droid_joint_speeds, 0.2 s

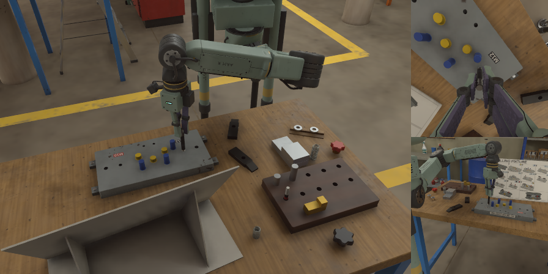R joints -25 106 71 110 68 101 27, 583 -238 109, 0 0 -100, -89 46 0, 10. Torso joints 558. Base. Camera 1359 -197 731, -76 3 -65, 6 100 -2

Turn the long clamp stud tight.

[-0.03, -0.04, -0.02, 0.05, 0.01, 0.01, 2.18, 1.00, 0.007, 0.000, 0.000, 0.00]
